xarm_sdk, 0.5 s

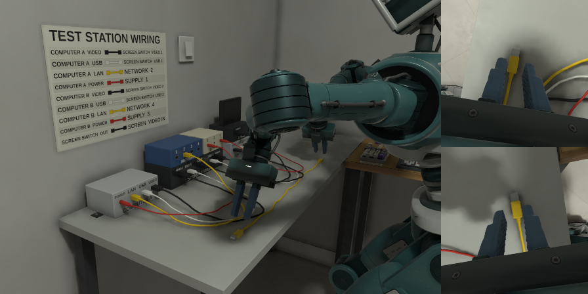R 331 -265 55, 1 -50 -87, -100 -4 1, 23. L 323 368 56, -1 50 -86, 100 0 -1, 22. Base. Camera -21 1003 420, 52 -81 -27, -84 -54 1
right.set_servo_cartesian([330.7, -264.9, 55.1, 179.4, -29.9, -87.3])
right.set_gripper_position(174)
left.set_servo_cartesian([323.2, 368.2, 56.4, -179.0, -30.3, 89.6])
left.set_gripper_position(171)
base.move(0.0, 0.0, 0.0)

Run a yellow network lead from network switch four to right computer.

right.set_servo_cartesian([330.5, -268.6, 46.1, 179.9, -29.7, -88.0])
left.set_servo_cartesian([323.9, 370.9, 47.6, -179.1, -30.2, 89.6])
base.move(0.2, 0.0, 0.0)
